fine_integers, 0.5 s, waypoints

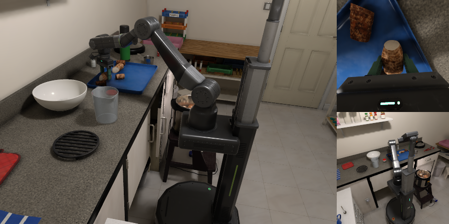R 677 -301 1015, 0 0 -100, 84 -54 0, 51. Base. Camera 154 1137 1640, 7 -86 -50, -99 -11 6
67711,-30131,101464,-27556,-15008,17,5101,0,0,0

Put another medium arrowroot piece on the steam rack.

65448,-30859,107854,-27846,-14486,10,4879,2,-3,0
